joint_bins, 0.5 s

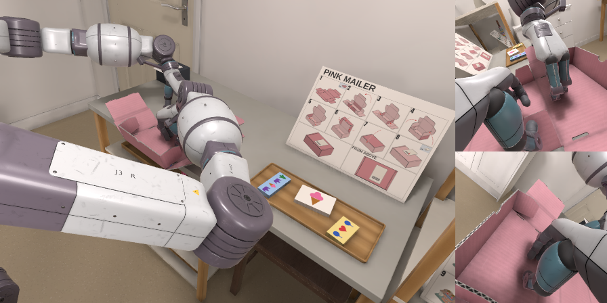R joints 85 38 -70 99 77 -55 -36, 711 -9 24, 17 0 -99, 8 100 2, 31, tips 23 39 150, 29 87 153, 6 95 153. L joints 96 30 -75 64 116 -72 -64, 797 72 44, -21 -12 -97, 0 99 -12, 19, tips 24 -30 133, 26 -84 135, 9 -54 93. Torso joints 417. Base. Camera 134 -665 641, 64 47 -60, 64 -76 9

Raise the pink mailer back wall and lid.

128 128 128 128 128 128 128 72 127 116 132 128 130 131 128 125 130 132 116 127 94 137 94 128 20 128 124 128 129 134 128 128 128 128 128 128 128 128
